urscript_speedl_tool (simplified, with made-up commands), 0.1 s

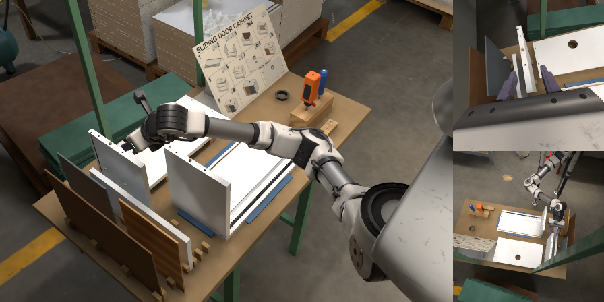R -235 808 805, -53 72 44, 63 -1 78, 48. Base. Camera 1114, 0 72 69, 100 -1 0

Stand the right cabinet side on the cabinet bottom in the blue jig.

speedl(in_tool([0.000, 0.000, 0.000, 0.00, 0.00, 0.00]), a=5)
rq_move(144)
set_base([0.012, -0.025, 0.00])
